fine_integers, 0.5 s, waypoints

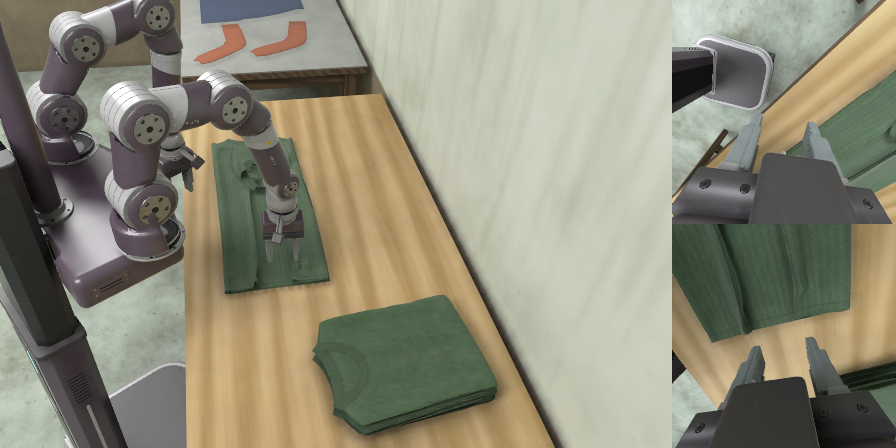R 365 -205 916, -1 0 -100, 83 -55 -1, 52. L 296 162 918, 0 0 -100, 100 9 0, 52. Base. Camera -260 -1050 1955, 51 54 -67, 75 -66 4
36532,-20506,91560,-27660,-14823,145,5173,29582,16250,91753,-21209,-23120,9,5174,0,0,0

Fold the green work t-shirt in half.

41406,-22119,90740,-30066,-8975,20,5173,30487,9233,91473,-26589,-16605,41,5174,-15,-24,2
